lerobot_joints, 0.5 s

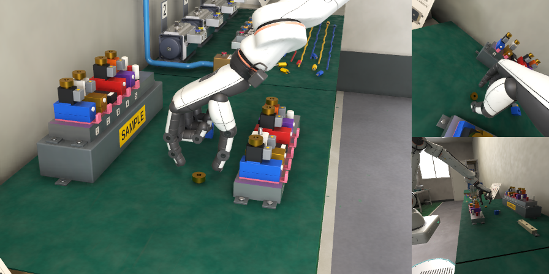R joints -30 14 111 -48 31 53, 609 271 49, 0 0 -100, 100 3 0, 31, tips 21 30 177, 22 103 178, 9 62 105, -14 57 94, -30 55 84. Torso joints 396. Base. Camera 350 1157 517, 24 -88 -41, -96 -27 2
{"j1.pos": -30.5, "j2.pos": 14.5, "j3.pos": 111.3, "j4.pos": -48.1, "j5.pos": 30.8, "j6.pos": 53.3, "grip.pos": 23, "thumb_x.pos": 21.3, "thumb_y.pos": 29.9, "thumb_z.pos": 176.9, "index_x.pos": 21.8, "index_y.pos": 103.3, "index_z.pos": 178.3, "middle_x.pos": 8.8, "middle_y.pos": 61.6, "middle_z.pos": 105.2, "ring_x.pos": -13.8, "ring_y.pos": 56.8, "ring_z.pos": 93.7, "little_x.pos": -30.4, "little_y.pos": 55.4, "little_z.pos": 84.3, "t1.pos": 395.9, "forward.pos": 0.0, "left.pos": 0.0, "turn_left.pos": 0.0}

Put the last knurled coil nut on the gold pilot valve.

{"j1.pos": -30.5, "j2.pos": 15.4, "j3.pos": 111.7, "j4.pos": -49.5, "j5.pos": 29.8, "j6.pos": 55.5, "grip.pos": 17, "thumb_x.pos": 21.3, "thumb_y.pos": 35.9, "thumb_z.pos": 176.9, "index_x.pos": 21.8, "index_y.pos": 98.3, "index_z.pos": 178.3, "middle_x.pos": 8.8, "middle_y.pos": 61.8, "middle_z.pos": 104.5, "ring_x.pos": -13.8, "ring_y.pos": 57.2, "ring_z.pos": 93.6, "little_x.pos": -30.1, "little_y.pos": 55.5, "little_z.pos": 84.3, "t1.pos": 395.9, "forward.pos": 0.2, "left.pos": 0.0, "turn_left.pos": 0.0}
